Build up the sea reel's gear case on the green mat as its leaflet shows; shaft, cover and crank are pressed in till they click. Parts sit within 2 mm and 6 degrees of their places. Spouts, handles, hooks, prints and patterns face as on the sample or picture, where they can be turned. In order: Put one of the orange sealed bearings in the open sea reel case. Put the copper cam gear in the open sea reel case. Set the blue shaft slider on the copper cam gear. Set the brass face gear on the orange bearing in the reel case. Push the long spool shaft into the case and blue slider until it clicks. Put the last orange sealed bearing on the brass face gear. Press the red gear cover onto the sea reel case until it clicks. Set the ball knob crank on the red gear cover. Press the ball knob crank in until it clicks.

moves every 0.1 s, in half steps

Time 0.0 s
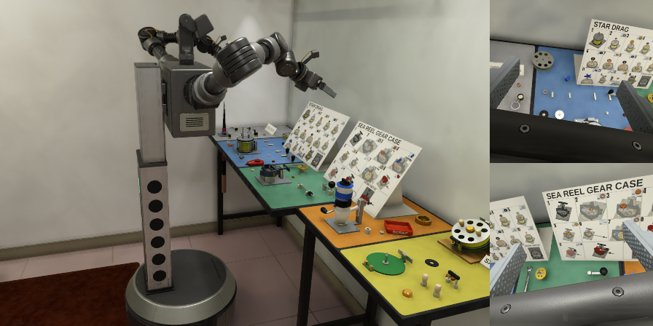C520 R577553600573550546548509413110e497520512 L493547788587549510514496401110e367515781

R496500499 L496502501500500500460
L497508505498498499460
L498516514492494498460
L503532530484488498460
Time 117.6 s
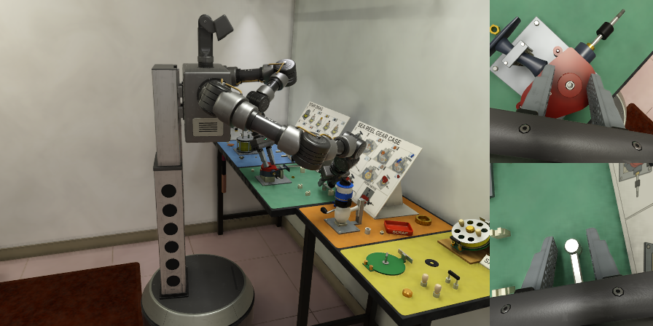C520 R590655620479574564595500531035e558591536 L532641635533590471434500425038e549546690

hold
hold
hold
hold
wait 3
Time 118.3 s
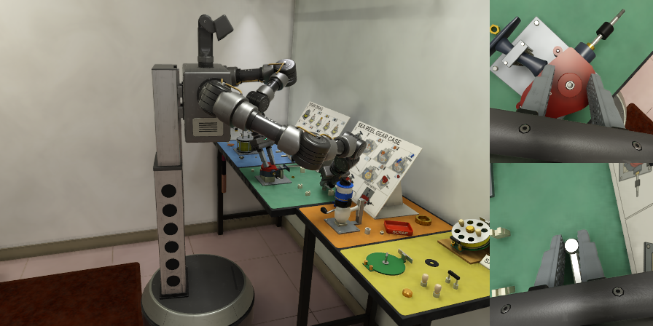C520 R590655620479574564595500531016e558591537 L532641635533590471434500425038e549546690

R500486500 L500488502
R498472500 L502474504
R492444503 L510462525498494498500
R475426508 L521458548497490494500
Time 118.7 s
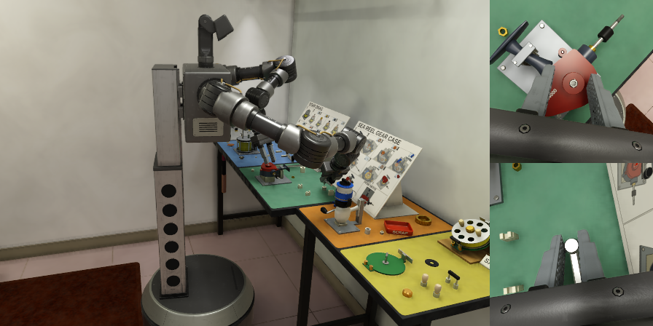C520 R589648620479574564595500531016e558589535 L533636638535589471435500424038e548542691

R446422519 L534462580495484491500
R417438528 L544470601495482489500
R394458534 L547478611495478489500e495478608
R390470535 L549480611495478487500e489476613
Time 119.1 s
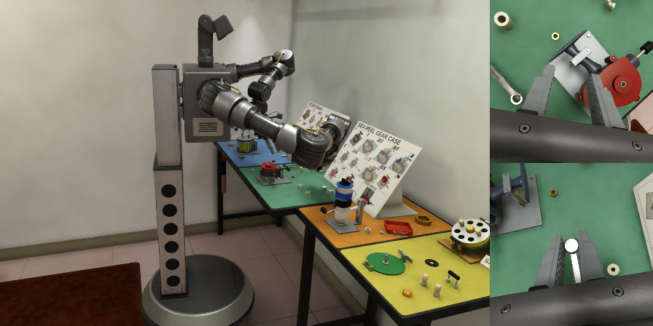C520 R573637625480575563595500531016e556587529 L541631657544586472445501416038e548536709

R390476533 L546480605495480489500e471436588
R394478532 L544480601497480490500e456392558
R394478534 L546478601495480489500e448394557
R390478533 L548476605495480487500e449450607
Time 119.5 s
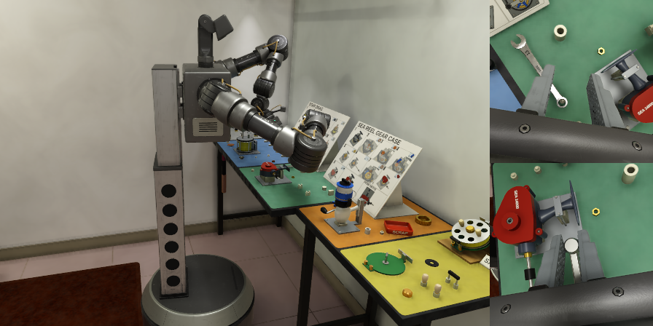C520 R553633631480574564595500531016e554590528 L550627676554581477457502410038e541521723

R390480535 L549476611493478489500e445514671
R390486539 L549478617493478489500e431562704
R406496535 L549478617493478489500e414582700
R429510523 L549478615495478487500e403576669
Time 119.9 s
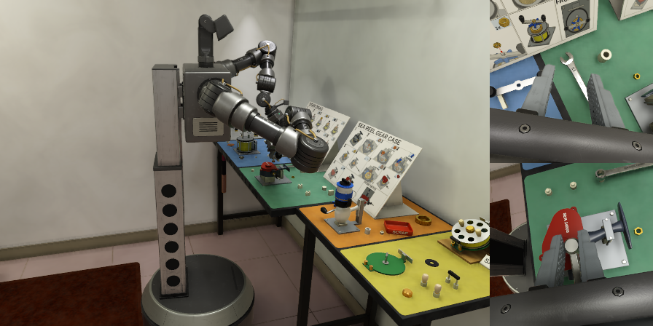C520 R533631638479574564595500531016e556593534 L560622698562576481470501404038e528528757

R461516510 L544478605495480487500e396564638
R482514500 L541480595497482490500e403558609
R496508500 L533484576497486492500
R500504500 L523490555499488494500
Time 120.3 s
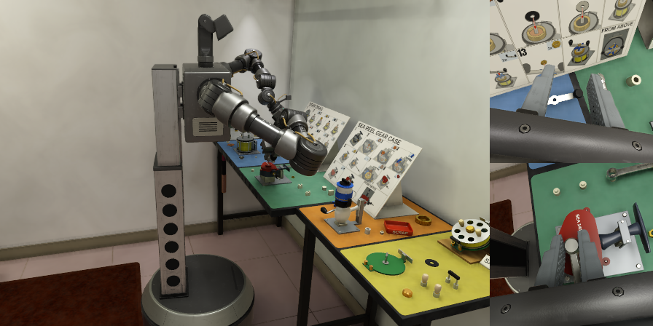C520 R530633639479574564595500531016e556596537 L567619715569572487481500402038e510539780

L511494529498494496500
hold
hold
L500500498
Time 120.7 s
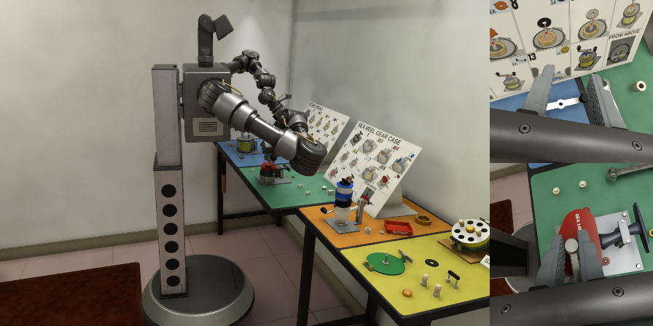C520 R530633639479574564595500531016e556596537 L568618717570571488483500401038e506541783

hold
hold
R500504500
R500508498
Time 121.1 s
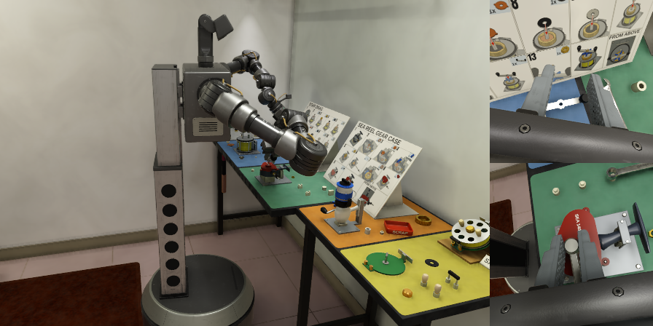C520 R530634639479574564595500531016e556596537 L568618717570571488483500401038e506541783

R500512498
R500510500
R500510500
R500510500
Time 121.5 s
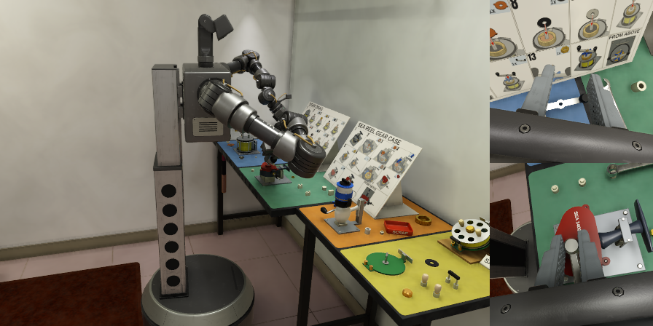C520 R530636639479574564595500531016e555598536 L568618717570571488483500401038e506541783

R500510498
R500510498
R500510498
R500512498
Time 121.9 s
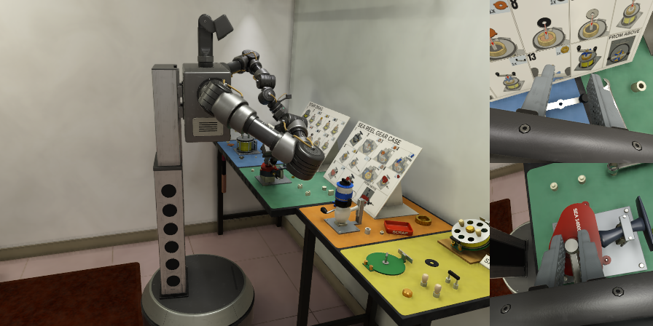C520 R530637639479574564595500531016e554599536 L568618717570571488483500401038e506541783

R500512498
R500516498
R500520500
R500522498
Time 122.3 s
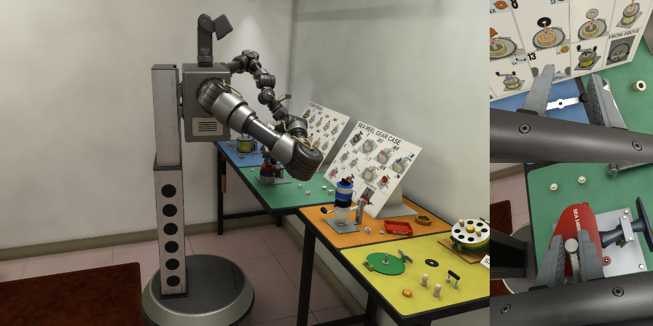C520 R530638639479573565595500531017e553600535 L567618717570571488483500401038e506541783

R500522498
hold
hold
R500514498
R500510500498500500500
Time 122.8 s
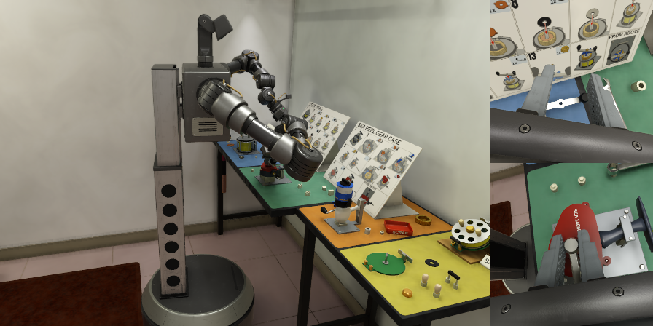C520 R530638639479573565595500531016e553600535 L568618717570571488483500401038e506541783

R500504500
R500500500500500500500
hold
hold
hold
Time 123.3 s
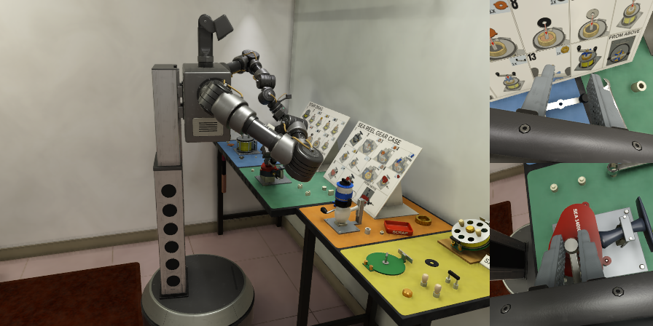C520 R530638639479573565595500531016e553600535 L568618717570571488483500401038e506541783

R500500500500500500510
R500500500500500500506
hold
hold
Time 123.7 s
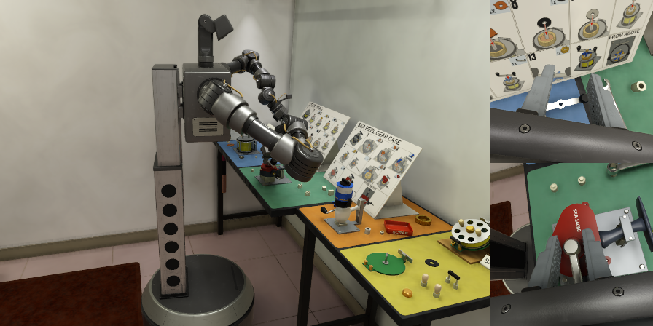C520 R530638639479573565595500531022e553600535 L568618717570571488483500401038e506541783

hold
hold
R500494500
R500484500
R500476500
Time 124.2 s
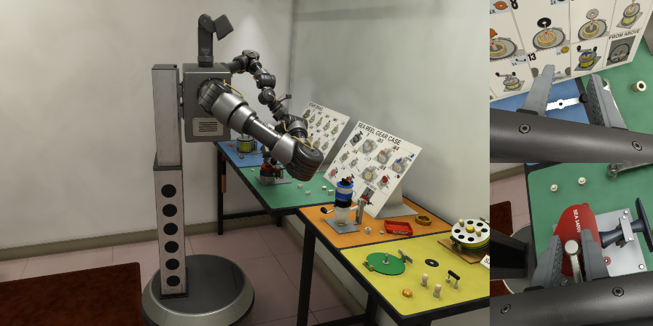C520 R530637639479573565595500531022e553599535 L568618717570571488483500401038e506541783

R498474498
R498480498
hold
hold
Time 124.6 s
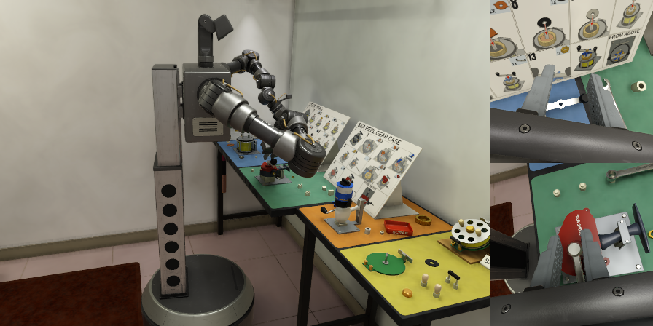C520 R530633638479573565595500531022e555597535 L568618717570571488483500401038e506541783

hold
R500500500500500500478
hold
hold
hold
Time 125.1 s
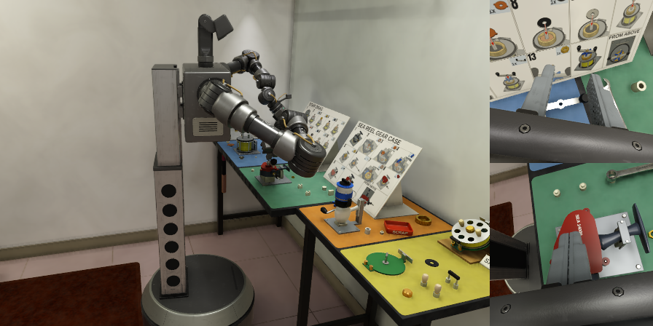C520 R530633638479573565595500531000e555597535 L568618717570571488483500401038e506541783

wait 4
R500502500
R500506500
R500510500
R500512500
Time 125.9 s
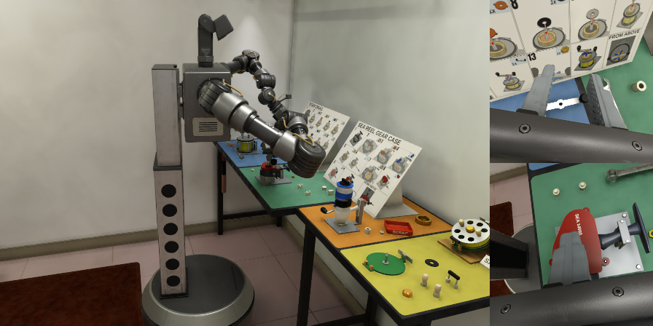C520 R530634638479573565595500531000e554597535 L568618717570571488483500401038e506541783

R500512500
R500516498
R500520498
R500524498
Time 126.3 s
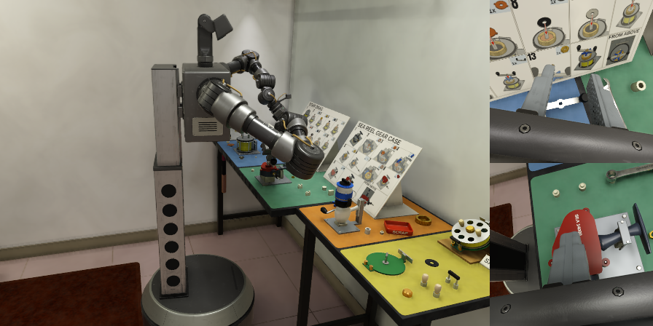C520 R530634639479572566595499531000e553598534 L567618717570571488483500401038e506541783

R500526498
hold
hold
R500512498e509494507
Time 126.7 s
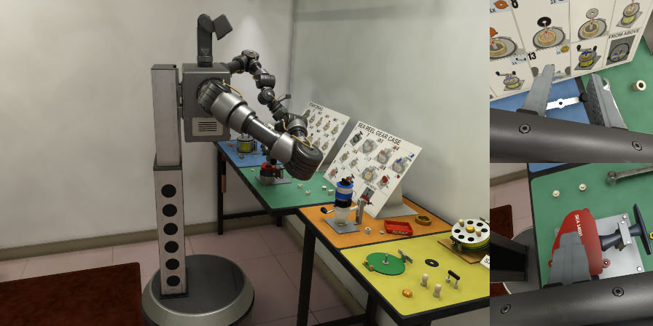C520 R530634639479571567595499531000e553599534 L567618717570570488483500401038e506541783

R500498496
R507470495
R513440491498502500540
R523434488500510498540
